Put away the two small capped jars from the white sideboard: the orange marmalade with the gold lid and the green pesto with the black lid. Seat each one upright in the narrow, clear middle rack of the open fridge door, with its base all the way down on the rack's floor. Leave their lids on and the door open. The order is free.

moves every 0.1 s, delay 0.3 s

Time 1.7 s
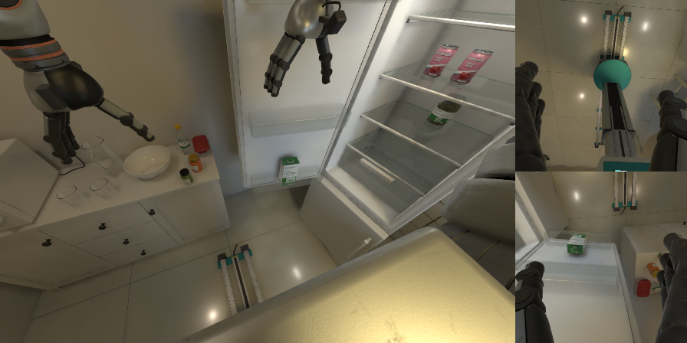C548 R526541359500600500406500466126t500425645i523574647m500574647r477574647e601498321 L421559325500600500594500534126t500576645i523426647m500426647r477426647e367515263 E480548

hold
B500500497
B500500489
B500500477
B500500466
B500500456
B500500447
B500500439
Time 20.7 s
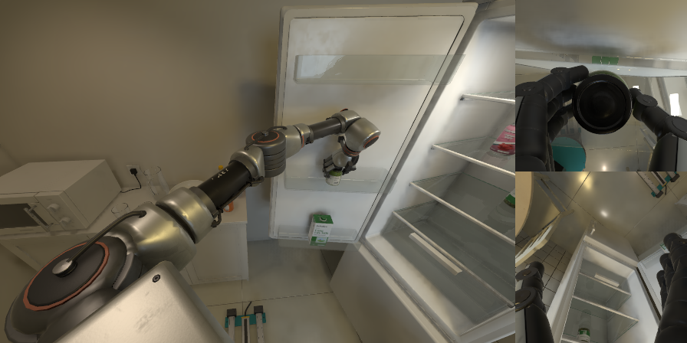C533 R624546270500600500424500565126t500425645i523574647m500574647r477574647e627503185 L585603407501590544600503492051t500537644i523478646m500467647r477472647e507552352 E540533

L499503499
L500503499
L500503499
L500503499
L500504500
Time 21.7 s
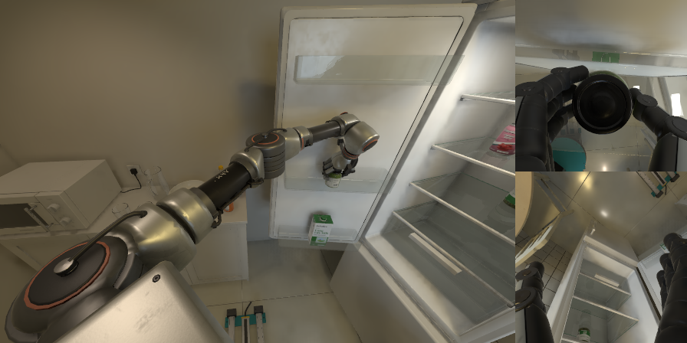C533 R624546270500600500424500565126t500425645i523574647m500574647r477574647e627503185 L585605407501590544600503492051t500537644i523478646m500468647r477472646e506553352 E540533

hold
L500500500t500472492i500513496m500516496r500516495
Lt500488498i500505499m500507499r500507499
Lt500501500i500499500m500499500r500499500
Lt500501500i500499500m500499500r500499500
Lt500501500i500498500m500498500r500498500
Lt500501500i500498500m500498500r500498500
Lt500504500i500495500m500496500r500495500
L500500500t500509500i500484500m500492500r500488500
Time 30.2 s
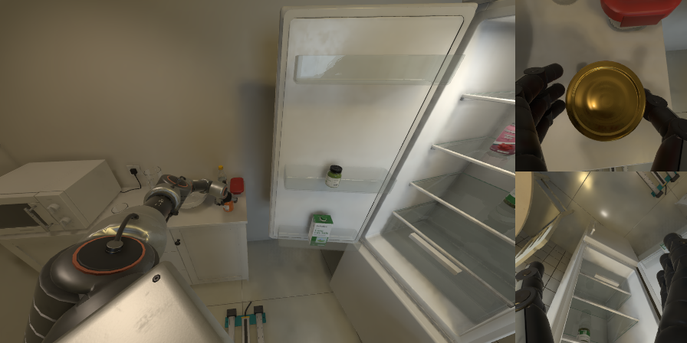C533 R624546270500600500424500565126t500425645i523574647m500574647r477574647e627503185 L454689455504584554600500493077t500547645i523453647m500453647r477452647e430592360 E540533

Lt500497500i500505500m500505500r500505500
Lt500497500i500505500m500505500r500505500
Lt500496500i500505500m500505500r500505500
Lt500501500i500505500m500505500r500505500
Li500505500m500500499r500505500
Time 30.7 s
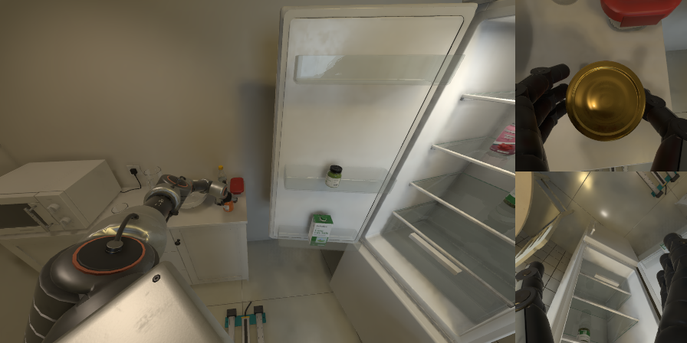C533 R624546270500600500424500565126t500425645i523574647m500574647r477574647e627503185 L454689456504584554600500493069t500546645i523460647m500460647r477459647e430592360 E540533

Li500505500r500505500
Li500505500m500499500r500505500
Li500505500r500500499
Li500505500
Li500505500
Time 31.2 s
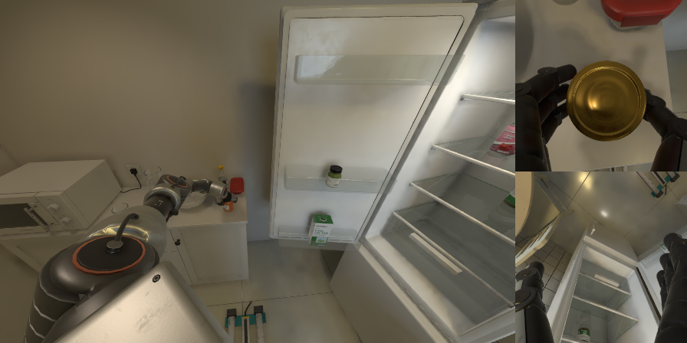C533 R624546270500600500424500565126t500425645i523574647m500574647r477574647e627503185 L454689456504584554600500493069t500548645i523467647m500460646r477464647e430592360 E540533

Lt500493500i500503499m500503500r500504500
Lt500479498i500509498m500510499r500511499
Lt500468494i500515496m500516498r500517498
L501499500t500466492i500518495m500517497r500518496
L500491500t500466492i500520495m500519497r500520496
L500481500r500521496
L500467499501500500500
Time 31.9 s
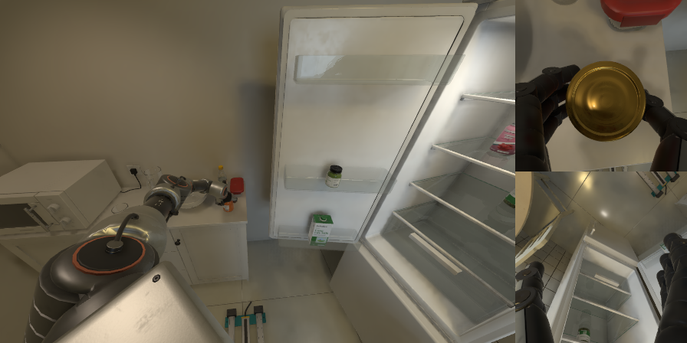C533 R624546270500600500424500565126t500425645i523574647m500574647r477574647e627503185 L454689455504584554600500493064t500544645i523470647m500462647r477465646e430592360 E540533

L501454496
L503447493502500500500e475455501
L505445490502500500500
L507446486501500500500
L509447483501500500500
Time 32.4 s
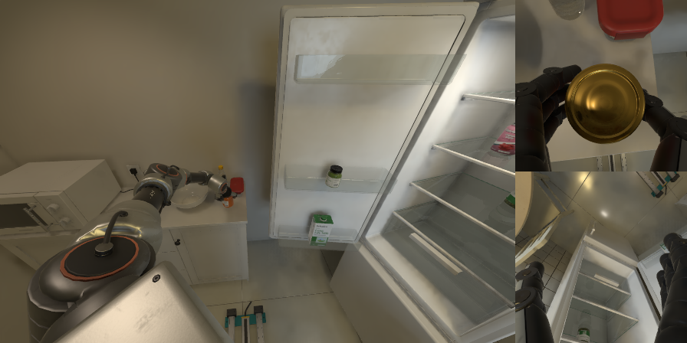C533 R624546270500600500424500565126t500425645i523574647m500574647r477574647e627503185 L455674454504583555600500493063t500544645i523471646m500462647r477465647e420575361 E540533

L513449480502500500500
L515451476
L516452473501500500500
L517453472502500499500
L518455471502500500500
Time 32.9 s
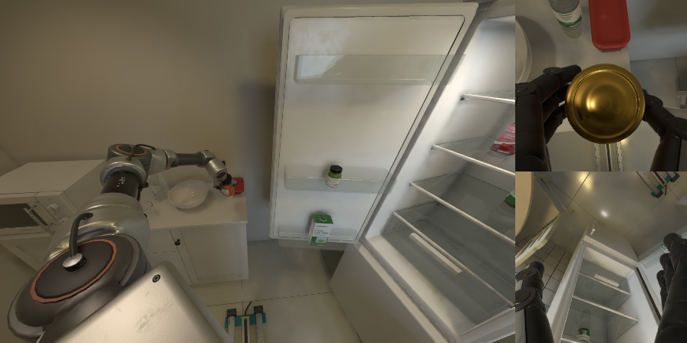C533 R624546270500600500424500565126t500425645i523574647m500574647r477574647e627503185 L460646445504581559600501493063t500544645i523471646m500462647r477465647e406561355 E540533

L518455471502500500500
L518454471
L518455471501500500500
L518455471502500500500
L518455470502500500500
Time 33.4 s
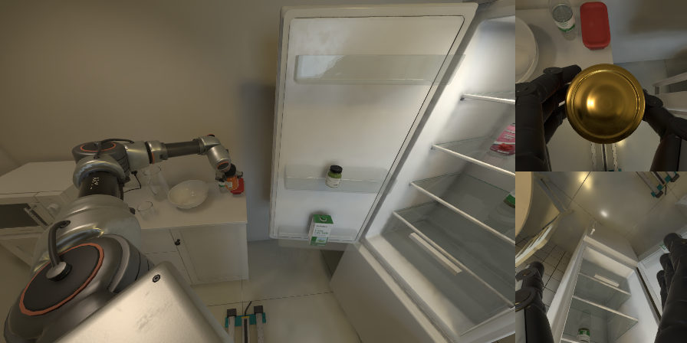C533 R624546270500600500424500565126t500425645i523574647m500574647r477574647e627503185 L469622430504578562600500493063t500544645i523471646m500462647r477465647e397558350 E540533

L520456470502500500500e505489502
L523457472e509486506
L529459474501500500500e516484511
L534462475502500500500e524483515
L540467477e532480518
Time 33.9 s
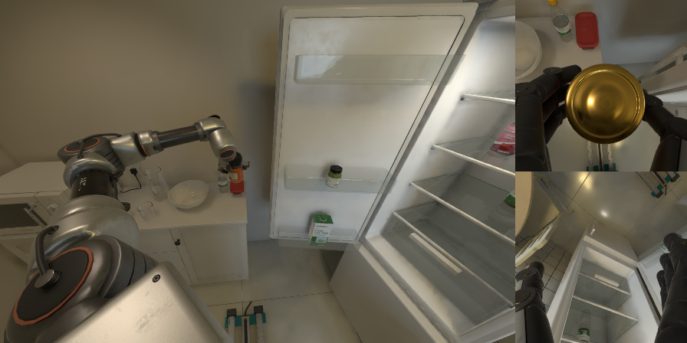C533 R624546270500600500424500565126t500425645i523574647m500574647r477574647e627503185 L479598414505576565600500493063t500544645i523471646m500462647r477465647e398553350 E540533

L545473481502501500500e540477519
L550479485502501500500
L552485488502500500500
L554491492502500500500
L555495495502500500500
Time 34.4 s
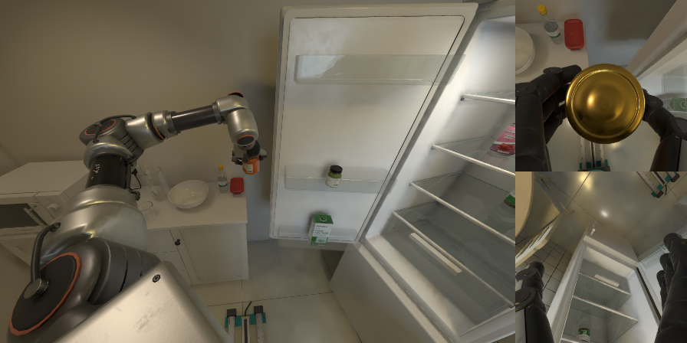C533 R624546270500600500424500565126t500425645i523574647m500574647r477574647e627503185 L499581402505574567600500492063t500544645i523471646m500462647r477465647e416542359 E540533

L555498498
L553500500e552489505
L550500501
L547499501
L539500501
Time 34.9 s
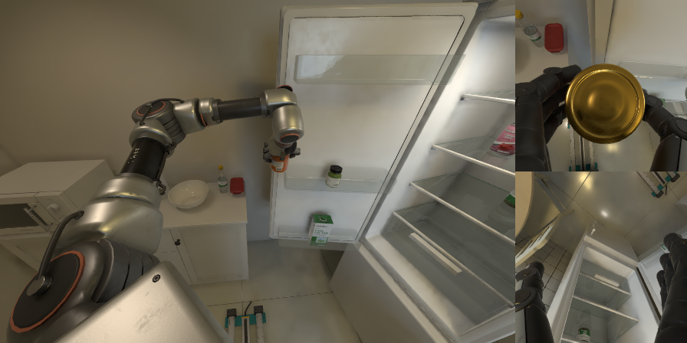C533 R624546270500600500424500565126t500425645i523574647m500574647r477574647e627503185 L529578400504572569600501493063t500544645i523471646m500462647r477465647e446535365 E540533

L530499501
L521499500
L513498499501501499500
L506498499
hold
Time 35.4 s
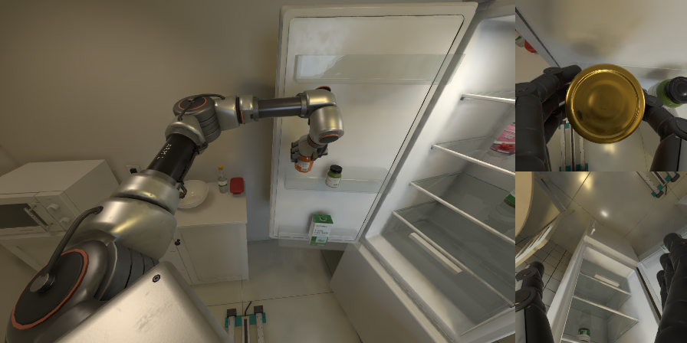C533 R624546270500600500424500565126t500425645i523574647m500574647r477574647e627503185 L551579400504572569600501493063t500544645i523471646m500462647r477465647e466534364 E540533

Lt500466492i500518496r500521495
hold
hold
hold
L499498499
